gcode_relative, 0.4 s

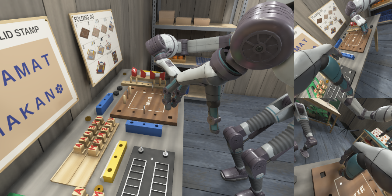R 634 -75 68, -3 6 -100, -42 91 7, 19, tips 21 39 153, 34 78 155, 9 78 154. L 712 338 212, 0 0 -100, -50 86 0, 119, tips 22 14 152, 30 -130 154, 6 -130 154. Camera 893 695 479, -14 -86 -50, -99 15 1

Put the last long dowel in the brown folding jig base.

T1 G91 G1 X3.1 Y-21.9 Z35.0 A0.0 B0.0 C-6.2 S19.0
